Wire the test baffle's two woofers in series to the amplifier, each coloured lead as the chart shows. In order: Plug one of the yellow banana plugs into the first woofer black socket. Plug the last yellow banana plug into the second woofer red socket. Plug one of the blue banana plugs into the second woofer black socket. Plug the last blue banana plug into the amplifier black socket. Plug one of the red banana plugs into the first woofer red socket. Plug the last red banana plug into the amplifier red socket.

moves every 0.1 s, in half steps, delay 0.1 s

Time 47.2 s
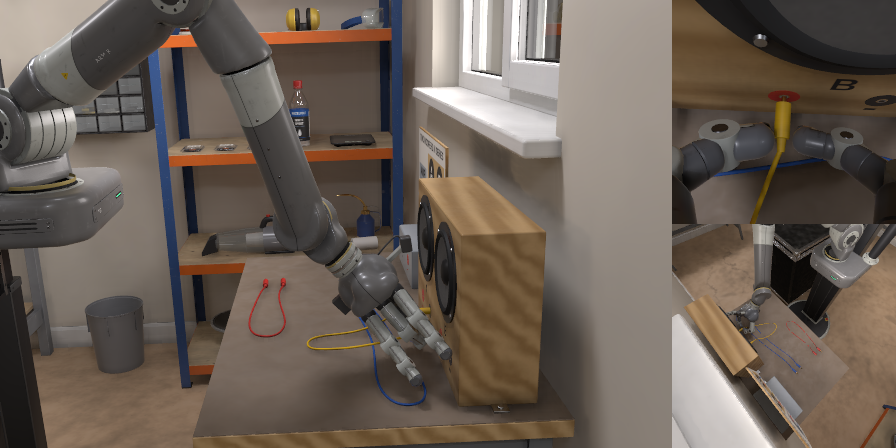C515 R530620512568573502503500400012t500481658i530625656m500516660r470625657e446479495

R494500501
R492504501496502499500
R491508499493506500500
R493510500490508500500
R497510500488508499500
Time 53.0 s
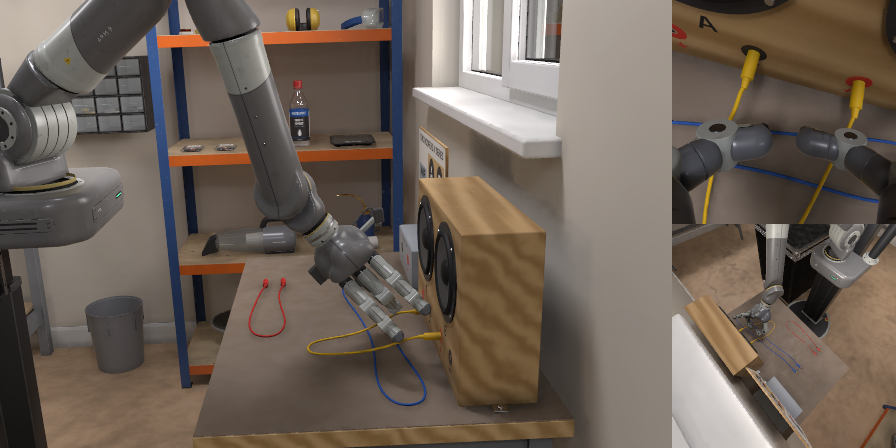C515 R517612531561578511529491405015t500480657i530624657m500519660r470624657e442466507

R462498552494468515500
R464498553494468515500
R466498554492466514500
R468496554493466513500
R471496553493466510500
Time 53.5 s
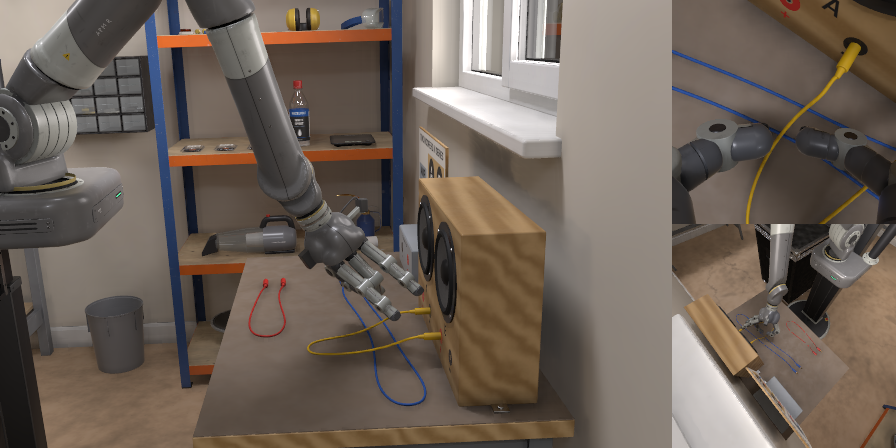C515 R507612546545586522558490420015t500480657i530624657m500519660r470624657e439462511

R473498554495466506500
R473498557496464505500
R475498556499464502500
R476498554504464498500
R484500553507466497500
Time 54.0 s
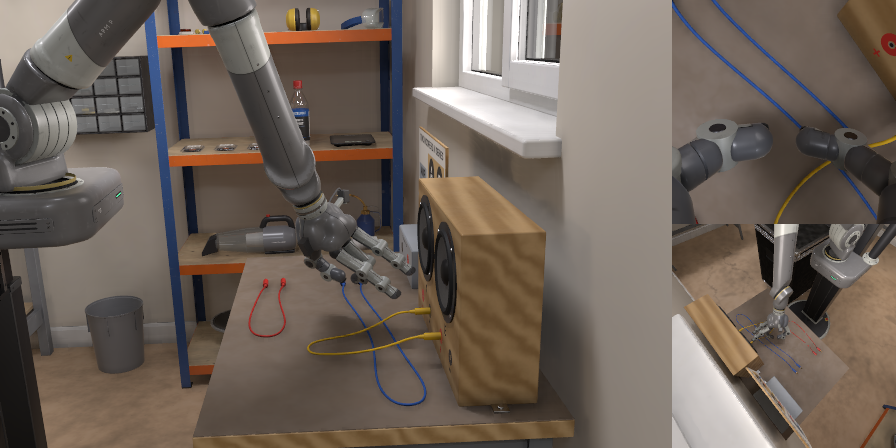C515 R499611562534588533582489444015t500480657i530624657m500519660r470624657e440463509

R491500550510466497500
R494500550514466495500
R493500547515466493500
R493502544516468495500
R496504544516468495500
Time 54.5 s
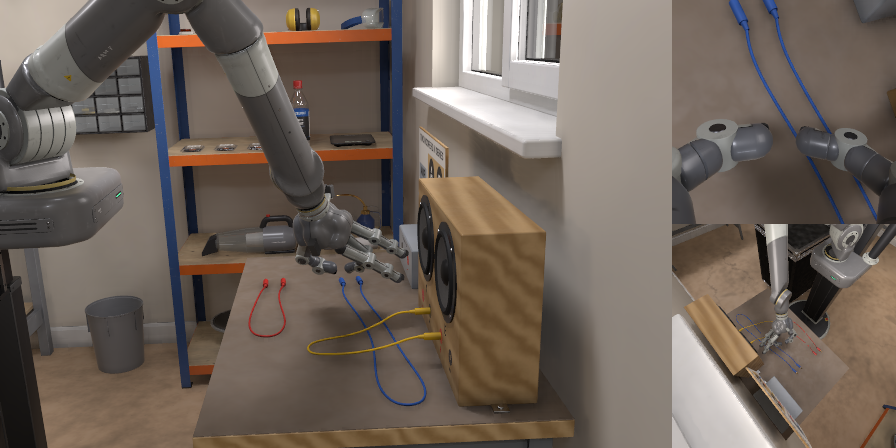C515 R496612576524582551596489473015t500480657i530624657m500519660r470624657e444477491

R497506542517466497500
R498508540516466499500
R501510543514468498500e512616439
R505514548513468499500e517614463
R509524556510468500500e528602498
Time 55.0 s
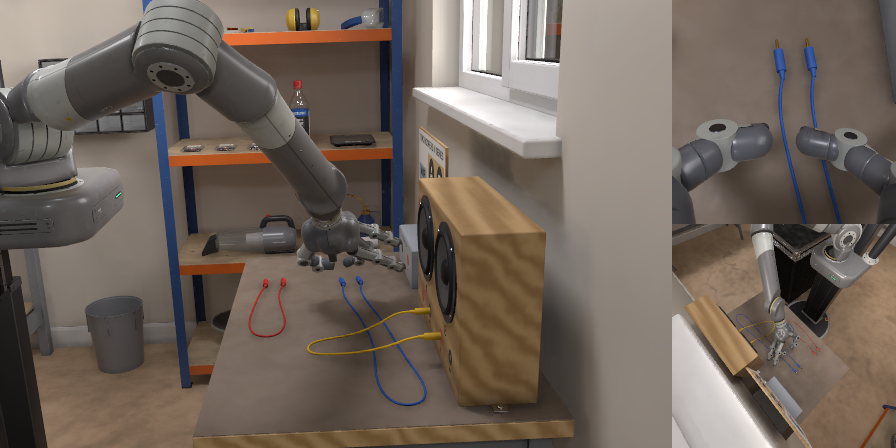C515 R496614589507575566599488503015t500480657i530624657m500519660r470624657e448505475

R509532563507472500500e536584526
R507534555502482501500e533562536
R506528539500492500500e524538532
R503516520
hold
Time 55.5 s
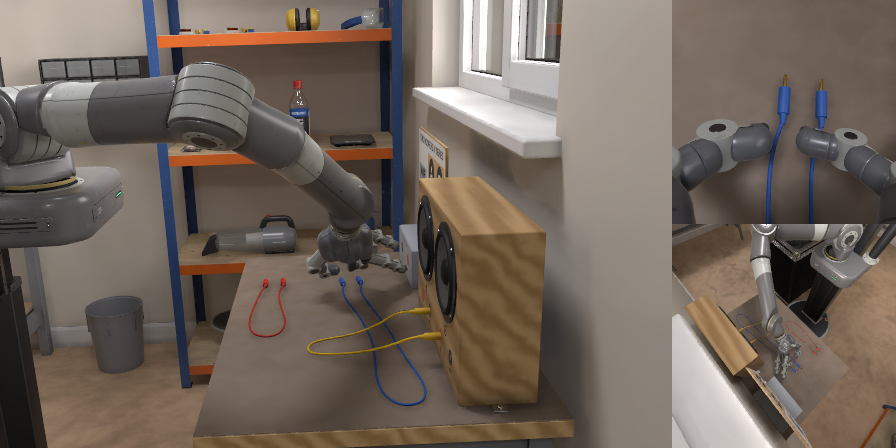C515 R498621601496573569598488518015t500480657i530624657m500519660r470624657e455520482

hold
hold
R499508512500502500500
R500518524
R499526529500502500500
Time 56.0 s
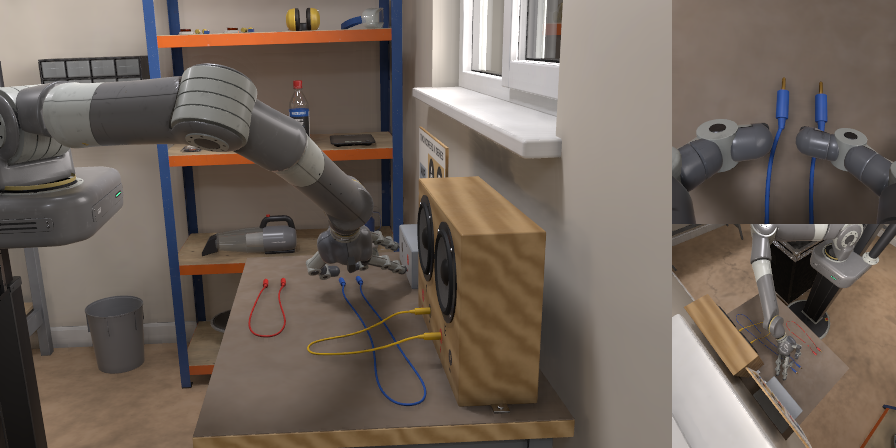C515 R497623604497573569598488517015t500480657i530624657m500519660r470624657e456521484

R500526524
R498524516
R497522510
R500520507
R500518503
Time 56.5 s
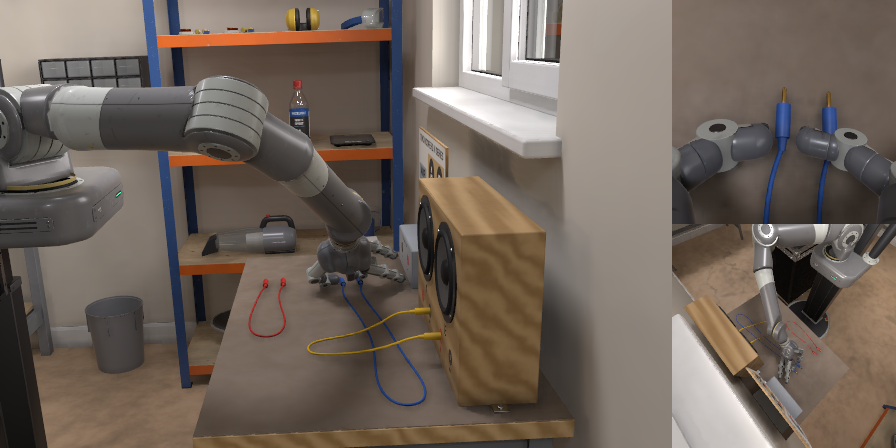C515 R497630608497573569598488517015t500480657i530624657m500519660r470624657e459525489

R499512502
Rt500499501
hold
hold
Rt500503501m500496500
hold
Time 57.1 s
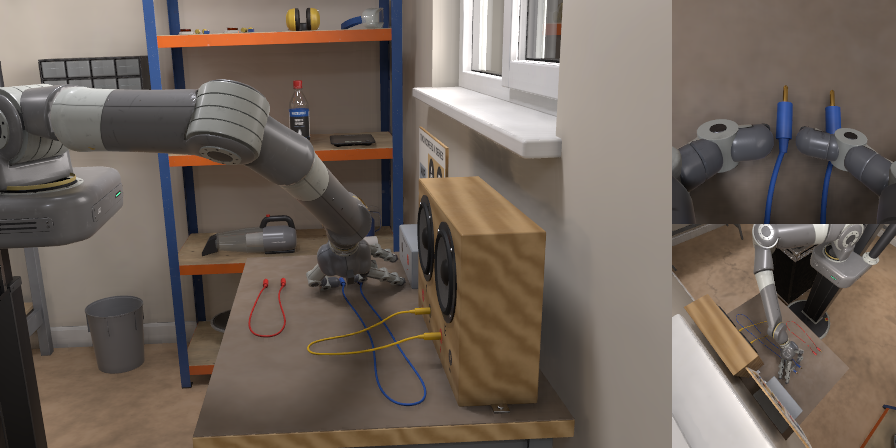C515 R497631608497573569598488517014t500481657i530624657m500518660r470624657e459526489

Rt500503501m500496500
Rt500503501m500496500
Rt500503501m500496500
Rt500503501m500496500
Rt500498501m500499500
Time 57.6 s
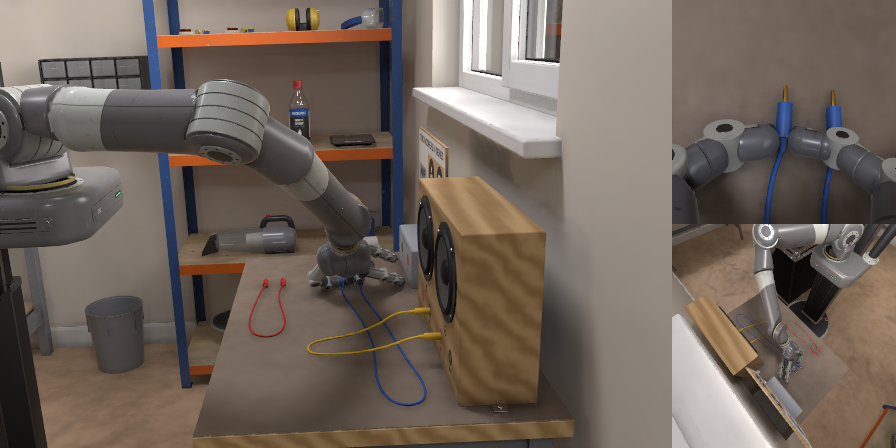C515 R497631608497573569598488517005t500484657i530624657m500513660r470625657e459526489

Rt500503498i500499501m500492495r500497503
Rt500509495i500496503m500484490r500495505
Rt500513492i500494505m500479486r500493506
Ri500492506r500493506
Rt500514492i500492506m500478486r500492506
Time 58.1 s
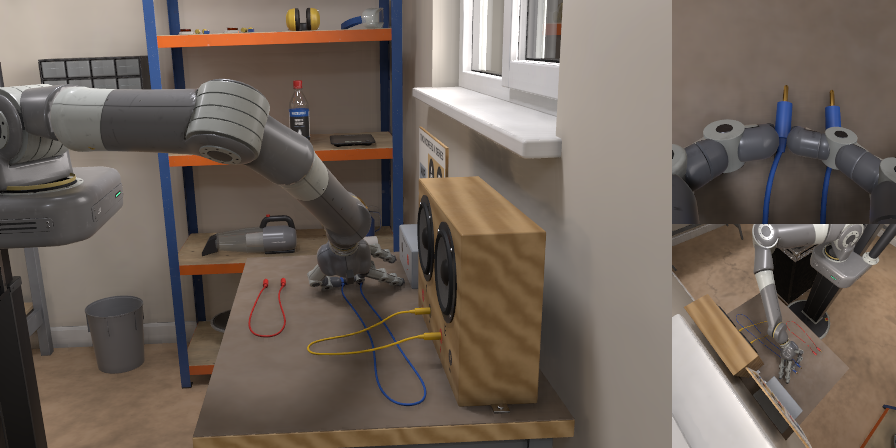C515 R497631608498573569598487516005t500484657i530619661m500512660r470622660e459526489

Ri500492506r500492506
Ri500492505
Ri500492505r500492506
Ri500493504
Ri500495504
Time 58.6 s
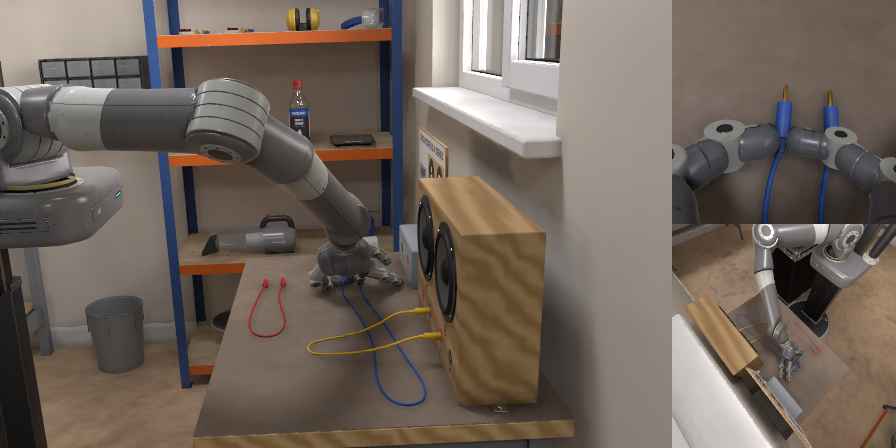C515 R498631608498573569598486516004t500484658i530607669m500512660r470619662e459525489

Ri500508495r500510491
Ri500513491r500512489
Ri500513491r500512489
Ri500509494m500477485r500504496
Ri500505496r500498502
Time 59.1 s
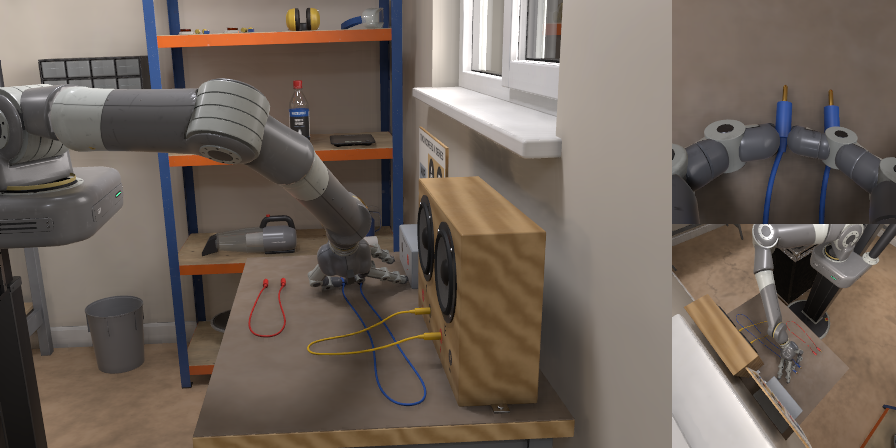C515 R497631608498573569598488517004t500485657i530620661m500513660r470631651e459526489

Ri500505496r500496504
Ri500505495
hold
hold
hold
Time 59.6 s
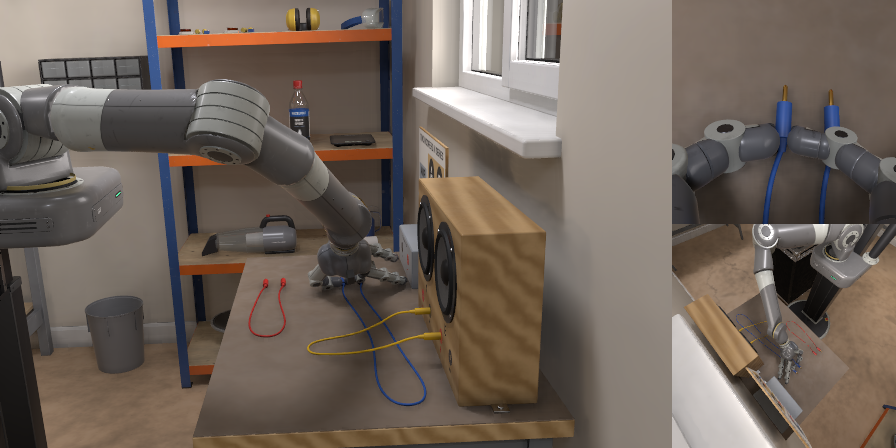C515 R498631608497573569598488517004t500485657i530625655m500513660r470627655e459526489

R497486500
R494464498500502500500
R493438493500506500500
R491424481500512500500
R491434461496522502500
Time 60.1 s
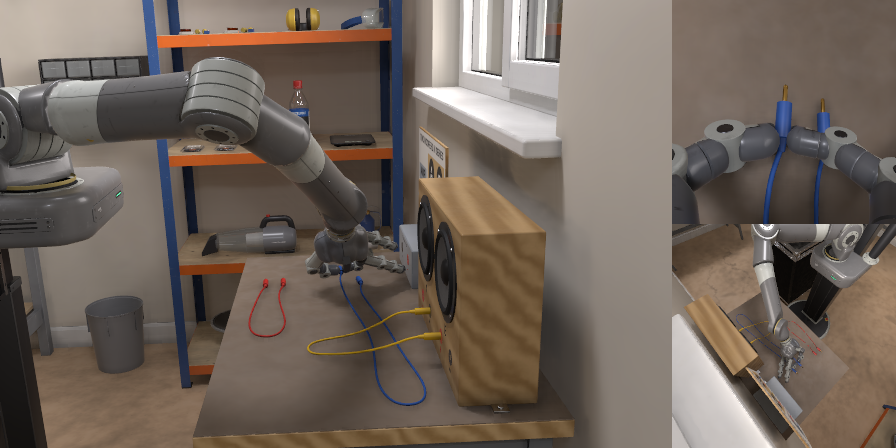C515 R496619606501573569599488511004t500484658i530625655m500512660r470627655e457513487

R493456441493530503500
R499476430490534503500
R502492422488534503500
R504500424486532505500
R504502424485532507500
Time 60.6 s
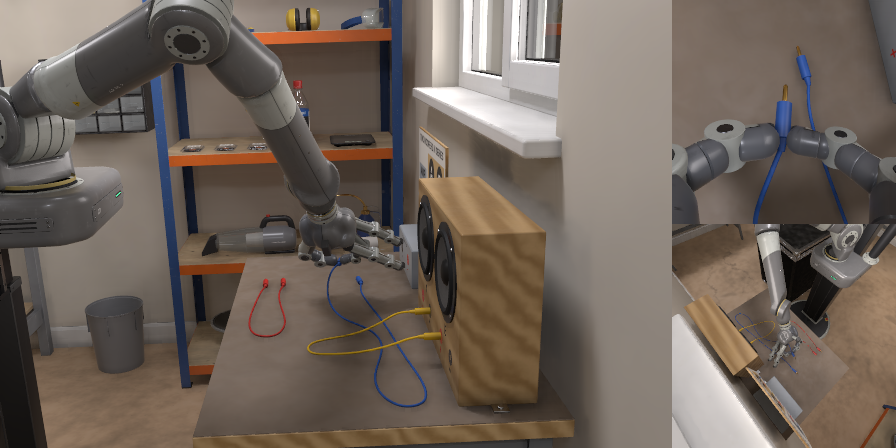C515 R496613587519579558598490481004t500484658i530625655m500512660r470627655e448486489

R505500422484532505500
R506498423485532507500
R508500421487534508500
R510500418487534508500
R517500416490534507500
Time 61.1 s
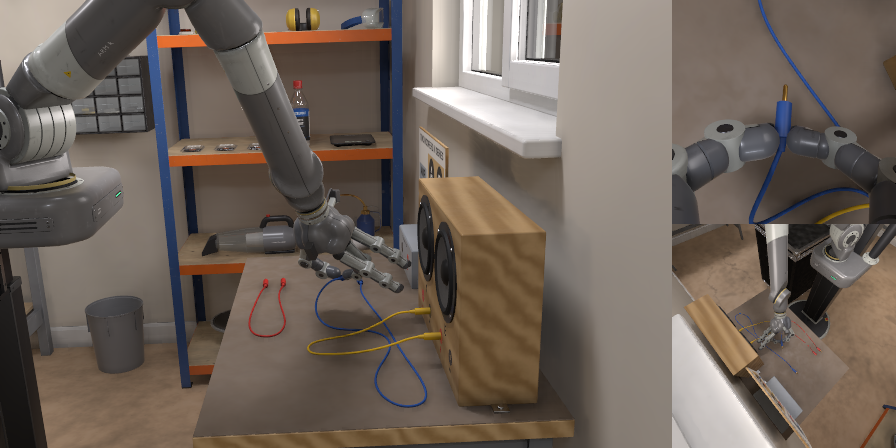C515 R498613564529587540587493451004t500484658i530625655m500512660r470627655e442469499

R519500415494534505500
R520502411498536503500
R521502409502536501500
R523500410505534496500
R522500412507534493500
